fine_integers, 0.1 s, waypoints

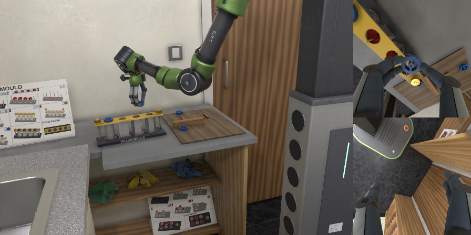R 179 -159 904, 26 16 -95, 72 62 30, 126, tips 0 -75 146, 12 74 147, -12 74 147. L 498 551 1021, 6 -2 -100, 83 -55 6, 32, tips 0 24 145, 12 -25 146, -12 -25 146. Base. Camera -814 583 1384, 93 -14 -33, -17 -98 -6
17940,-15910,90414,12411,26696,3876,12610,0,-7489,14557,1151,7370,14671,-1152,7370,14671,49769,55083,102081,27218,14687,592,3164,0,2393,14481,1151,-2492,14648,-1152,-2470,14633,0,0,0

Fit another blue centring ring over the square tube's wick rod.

17940,-15891,90414,12449,26629,3916,12610,0,-7483,14560,1151,7360,14675,-1152,7360,14675,47371,58621,102557,25690,17405,382,1685,0,1289,14136,1151,-1510,14420,-1151,-1630,14400,9,29,5
